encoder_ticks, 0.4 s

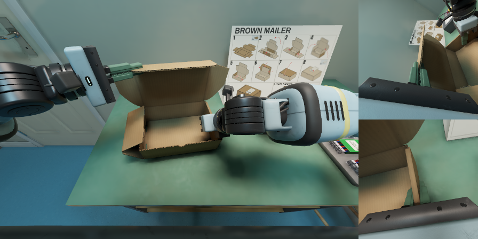R joints 123 39 -93 128 52 -83 84, 507 -113 28, 56 8 -83, 15 -99 0, 9. L joints 112 64 -69 132 55 -22 -41, 516 104 238, 58 -81 -11, -23 -4 -97, 2. Torso joints 292. Base. Head 0 50. Camera 225 0 388, 65 0 -76, 0 -100 0
3442,2488,987,3508,2642,1104,3008,9,3319,2775,1268,3550,2674,1801,1587,2,292,0,0,2048,2049,2614

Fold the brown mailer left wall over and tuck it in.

3438,2489,981,3512,2620,1104,3017,7,3385,2772,1228,3526,2817,1781,1563,17,292,0,0,2048,2049,2614
